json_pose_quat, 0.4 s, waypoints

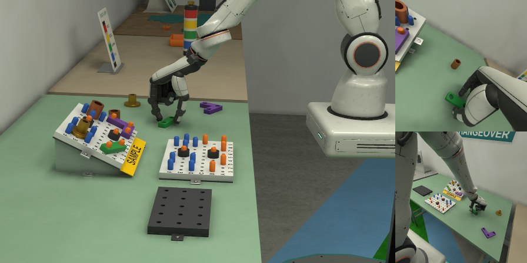R 603 -95 25, -1 0 -100, 89 -45 -1, 20, tips 21 37 176, 22 96 178, 9 61 105, -14 57 94, -30 56 85. Camera 595 1799 591, -4 -95 -31, -100 3 3
{"arm": {"position": [0.603, -0.095, 0.025], "rotation": [0.004, -0.851, -0.525, 0.005], "gripper": 0.020, "thumb": [0.021, 0.037, 0.176], "index": [0.022, 0.096, 0.178], "middle": [0.009, 0.061, 0.105], "ring": [-0.014, 0.057, 0.094], "little": [-0.030, 0.056, 0.085]}}

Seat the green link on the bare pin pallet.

{"arm": {"position": [0.603, -0.095, 0.023], "rotation": [0.002, -0.849, -0.529, 0.004], "index": [0.022, 0.094, 0.178], "middle": [0.009, 0.062, 0.105], "ring": [-0.014, 0.057, 0.093]}}
